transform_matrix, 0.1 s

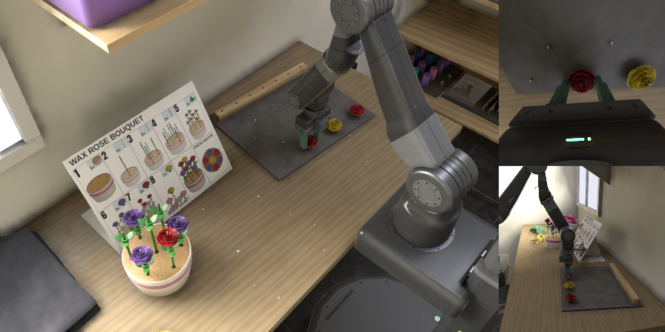R 490 -89 861, 0 0 -100, -8 -100 0, 49. Base. Camera -121 824 1988, 45 -47 -76, -72 -69 0
matrix: 0.997 -0.081 -0.001 0.490 -0.081 -0.997 -0.001 -0.089 0.000 0.001 -1.000 0.861; gripper: 0.049
base: 0.000 0.000 0.000

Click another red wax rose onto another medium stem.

matrix: 0.997 -0.081 -0.001 0.491 -0.081 -0.997 -0.001 -0.089 -0.001 0.001 -1.000 0.861; gripper: 0.041
